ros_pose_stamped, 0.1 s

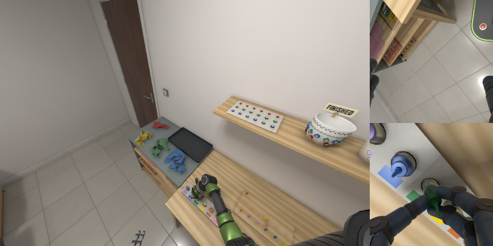R 443 -116 857, 1 -10 -100, 15 -98 10, 0, tips 0 -10 144, 12 13 146, -12 1 144. L 166 212 1011, 48 -5 -88, -87 8 -48, 126, tips 0 75 145, 12 -74 147, -12 -74 147. Base. Camera 115 -3 1845, 76 -3 -65, -4 -100 0
right_pose: {position: {x: 0.4433, y: -0.1156, z: 0.8575}, orientation: {x: 0.996, y: 0.075, z: 0.001, w: 0.048}}
right_gripper: {position: 0.0000}
right_thumb: {thumb_x: 0.0000, thumb_y: -0.0100, thumb_z: 0.1435}
right_index: {index_x: 0.0115, index_y: 0.0130, index_z: 0.1460}
right_middle: {middle_x: -0.0115, middle_y: 0.0012, middle_z: 0.1438}
left_pose: {position: {x: 0.1659, y: 0.2121, z: 1.0113}, orientation: {x: -0.654, y: 0.715, z: -0.184, w: 0.167}}
left_gripper: {position: 0.1261}
left_thumb: {thumb_x: 0.0000, thumb_y: 0.0752, thumb_z: 0.1454}
left_index: {index_x: 0.0115, index_y: -0.0741, index_z: 0.1465}
left_middle: {middle_x: -0.0115, middle_y: -0.0741, middle_z: 0.1465}
base: {forward: 0.0000, left: 0.0000, turn_left: 0.000}

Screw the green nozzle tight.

right_pose: {position: {x: 0.4443, y: -0.1144, z: 0.8583}, orientation: {x: 0.994, y: -0.095, z: -0.003, w: 0.044}}
right_thumb: {thumb_x: 0.0000, thumb_y: 0.0006, thumb_z: 0.1385}
right_index: {index_x: 0.0115, index_y: -0.0015, index_z: 0.1401}
right_middle: {middle_x: -0.0115, middle_y: -0.0003, middle_z: 0.1432}
left_pose: {position: {x: 0.1662, y: 0.2122, z: 1.0113}, orientation: {x: -0.654, y: 0.715, z: -0.184, w: 0.166}}
